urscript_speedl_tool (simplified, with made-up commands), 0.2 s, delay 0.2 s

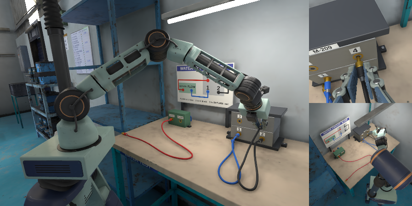R 455 298 746, 51 69 52, 71 0 -70, 15. Camera 426, -1 22 98, 100 6 0

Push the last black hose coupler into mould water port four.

speedl(in_tool([0.024, 0.002, 0.023, 0.00, 0.00, 0.00]), a=5)
rq_move(255)
